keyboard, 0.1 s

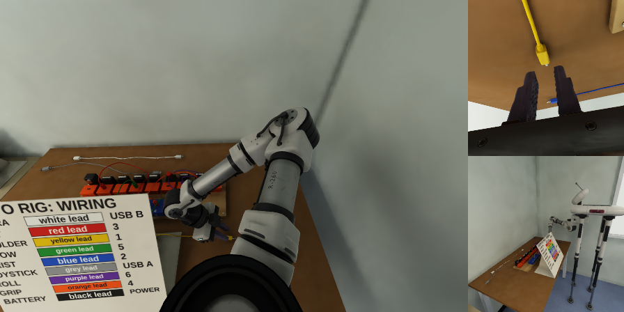R -31 634 237, 58 81 -6, 10 0 99, 21. Base. Camera 1481, 0 72 69, 100 0 0

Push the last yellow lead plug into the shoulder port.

> f7 l3
